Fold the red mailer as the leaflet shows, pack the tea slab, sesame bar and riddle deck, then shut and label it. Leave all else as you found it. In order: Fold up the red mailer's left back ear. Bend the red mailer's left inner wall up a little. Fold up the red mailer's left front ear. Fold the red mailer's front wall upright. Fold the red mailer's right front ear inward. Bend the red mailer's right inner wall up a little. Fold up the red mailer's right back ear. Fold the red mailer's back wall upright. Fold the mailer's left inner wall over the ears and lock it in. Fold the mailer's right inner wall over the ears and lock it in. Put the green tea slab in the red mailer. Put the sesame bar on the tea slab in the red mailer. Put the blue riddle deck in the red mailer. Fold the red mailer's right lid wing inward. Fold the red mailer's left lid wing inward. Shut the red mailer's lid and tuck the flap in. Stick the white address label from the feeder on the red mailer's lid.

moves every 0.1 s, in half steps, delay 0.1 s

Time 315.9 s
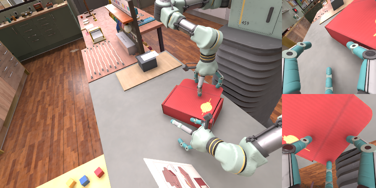C542 R552636395496600493560508580101t500442646i551530647m450529646e520557457 L517644347446536576583505556103t500560647i552470647m449470647e607588325

R504520507473500522500
R503516503469500523500
R501516502469500523500
R498516499469500523500m499500501
R497514497468500521500
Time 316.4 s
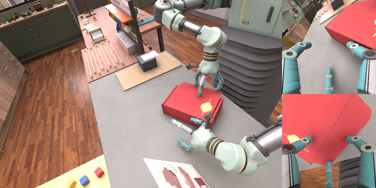C542 R552640395481595475557531576100t500442646i551529647m450529646e519560458 L517644347446536576583505556103t500560647i552470647m449470647e607588325

R494510491468500521500
R492502488470500520500m500499501e502512493
R489494484478500516500i499499500
R489488484484500511500
R490488486489500507500 Lt500504500
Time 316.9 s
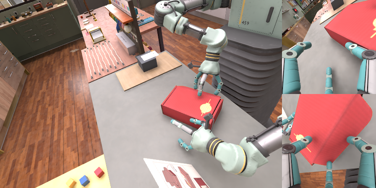C542 R551641393470586459551551569102t500442646i551532646m449531647e519562458 L517644346446536576583505556101t500556647i552470647m449470647e607589326

Ri499496501m500497500 Lt500506500
Ri498495501 Lt500507500
Rm501496500 Lt500508500
Ri498494501 Lt500509499
Ri498493501 Lt500510499
R495500497 Lt500511499
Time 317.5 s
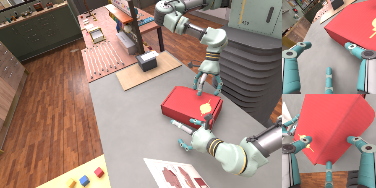C542 R550640392468584457551554567102t500442646i551532646m449529647e519561457 L517644346446536576583505556100t500556647i552470647m449470647e606588326

R494500493495500504500i497494500 Lt500511499
R491500490493500504500m502498500 Lt500511499
R491500488 Lt500512499
R488500487i496495501 Lt500512499
R488498487498500501500i496495501 Lt500513499
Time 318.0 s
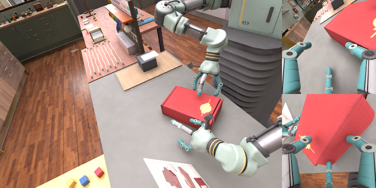C542 R550640391467583455550555566102t500442646i552529646m449530646e519562457 L517644346446536576583505556101t500557647i552470647m449470647e606588326

R488496485500500500500m502496500
R488494485i495494501 Lt500514499
R486492485500500500500 Lt500514498
R486490485499500498500m503494501
R488490487499500498500i495492501m503493501 Lt500514498
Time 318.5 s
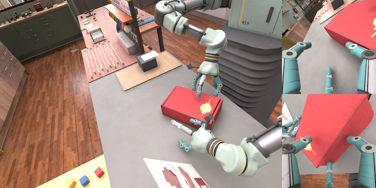C542 R549640390468584457551554567103t500442646i551531646m449532646e519562457 L517643345446536576583506556102t500558647i552470647m449470647e606588326

Ri495491501 Lt500515498
Ri495490501m504491501 L504498514502500499500
R492498492497500503500 Lt500516498
R492498494i495489500m504490501
hold
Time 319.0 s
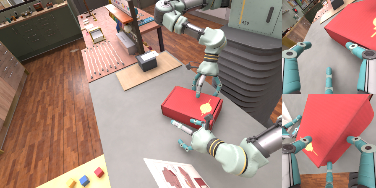C542 R548639389469586458552552568103t500442646i551531647m449532646e519561458 L517643345446536576583506556102t500558647i552470647m449470647e606589326

Ri495489500m504489501 Lt500517497
hold
Rm505489501 Lt500518497
L504500514
Rm505489501
